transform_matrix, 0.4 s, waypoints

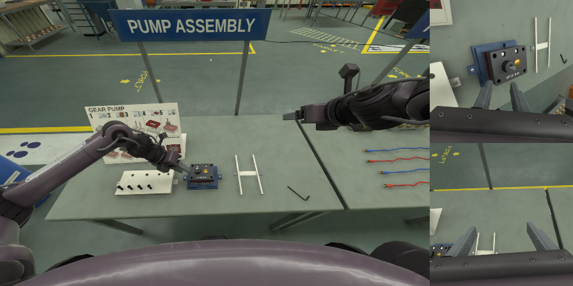R 477 -298 367, 70 6 -71, 8 -100 0, 92. L 427 119 123, -1 -56 -83, -24 -81 54, 32. Base. Camera 131 -4 675, 62 -2 -78, -4 -100 0
right matrix: 0.705 0.076 0.705 0.477 0.052 -0.997 0.056 -0.298 0.707 -0.003 -0.707 0.367; gripper: 0.092
left matrix: 0.971 -0.237 -0.009 0.427 -0.202 -0.807 -0.555 0.119 0.124 0.541 -0.832 0.123; gripper: 0.032
base: 0.000 0.000 0.000

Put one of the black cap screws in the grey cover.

right matrix: 0.705 0.077 0.705 0.477 0.053 -0.997 0.056 -0.298 0.707 -0.002 -0.707 0.367
left matrix: 0.830 0.558 -0.005 0.419 0.506 -0.756 -0.416 0.162 -0.236 0.343 -0.909 0.119
